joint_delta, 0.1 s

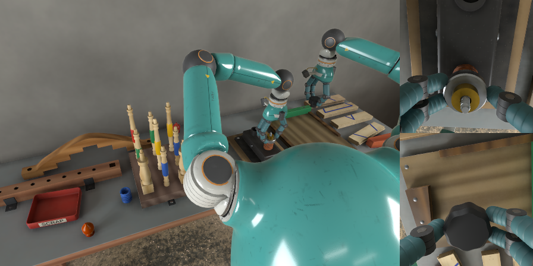R joints 119 74 -71 90 -77 101 -142, 551 -263 206, 0 0 -100, 99 12 0, 37, tips 0 -28 145, 12 27 146, -12 27 146. L joints 141 33 -100 94 -66 70 6, 454 -61 116, 1 0 -100, 23 -97 1, 37, tips 0 28 146, 12 -26 147, -12 -26 147. Torso joints 366. Base. Camera -301 307 742, 79 -10 -61, -13 -99 0

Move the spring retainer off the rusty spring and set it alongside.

R500500500500500500500485t500526490i500479493m500478493 L505503505499505507498484t500481494i500513496m500513496 B500500500
